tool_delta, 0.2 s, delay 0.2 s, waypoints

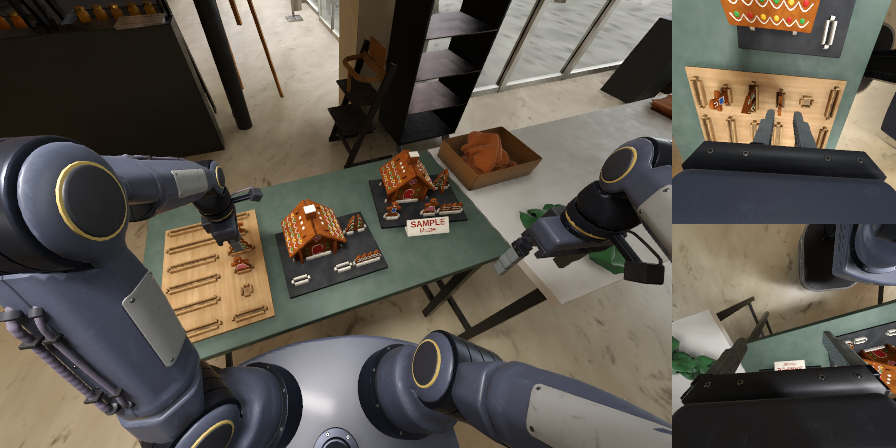R 362 419 215, 0 100 0, -99 0 -12, 110. L -260 562 354, 0 100 0, 32 0 -95, 26. Base. Camera 1537, 0 81 59, 100 0 0

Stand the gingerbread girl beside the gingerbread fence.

R500500500500500500500 L472493550501500500500 B500499500
